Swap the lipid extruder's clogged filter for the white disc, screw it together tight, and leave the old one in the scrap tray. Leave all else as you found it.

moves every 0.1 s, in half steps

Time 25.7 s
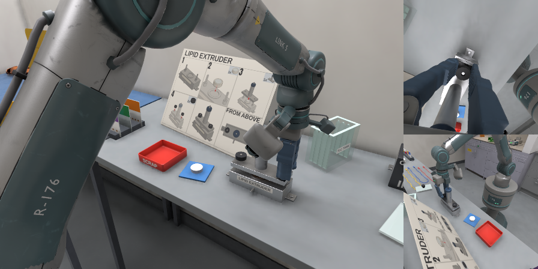C527 R541600381499600500460500408027e480496319

R514496504500378496500
R512496506500398496500
R508496506500428498510
R502496500502482498509
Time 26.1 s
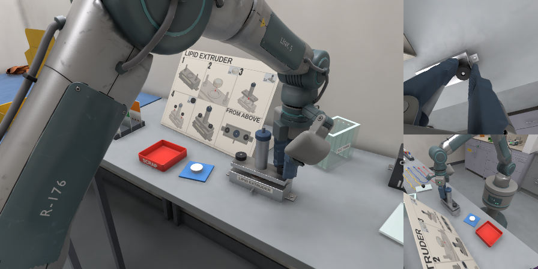C527 R543600382499600500530500404027e482498321

R496496494502536498500
R488496490502584498500
R480496490500612500500
R476498492500624500500
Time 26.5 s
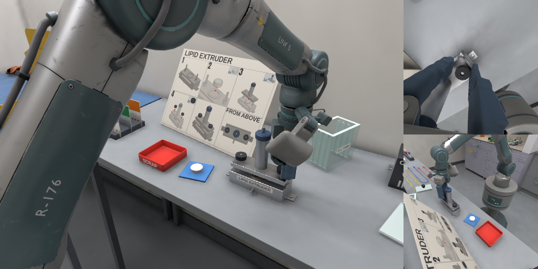C527 R542599381500600501496501400036e480496319

R478498496500626500500
R478498504500626500500
R480496508500626502500
R482498512502626502500
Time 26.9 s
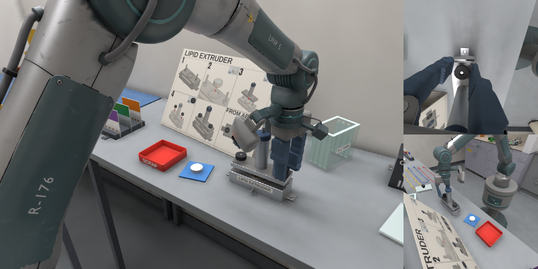C527 R538599382500600500415500448036e478495319

R488496512502622500500
R492498512500602500500
R496498510500574500486
R500498502500518500500
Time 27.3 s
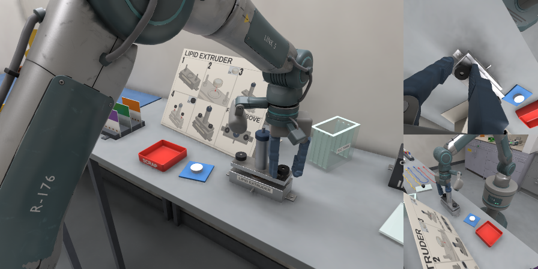C527 R536600384500600500401500516036e478495320

R502496494502464500500
R504496488502416500500
R508496486500388500500
R510496486500376498500
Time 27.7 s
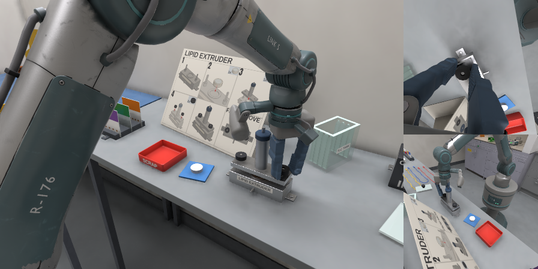C527 R538600383500600501404500471029e478495319

R514496490500374498500
R516496494500374498490
R516496498498374496500
R516494502500374496500
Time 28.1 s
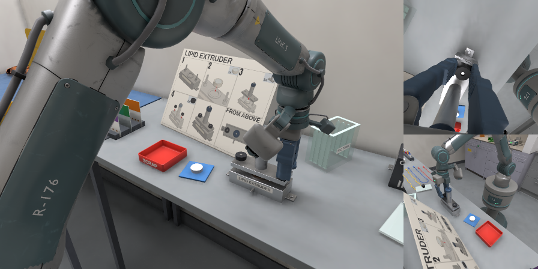C527 R541600381499600500460500408028e480496319

R516496506500378496500
R512496508500398498500
R508496508502424498500
R504496506502458498500
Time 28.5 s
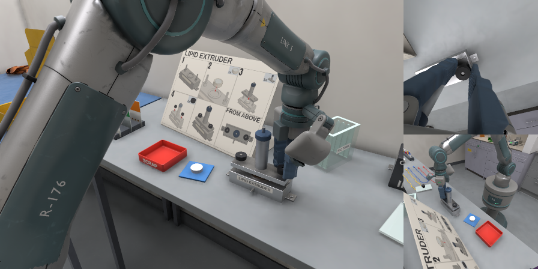C527 R543600382499600500530500405028e482498320

R502496504502482498500
R500496502
hold
hold
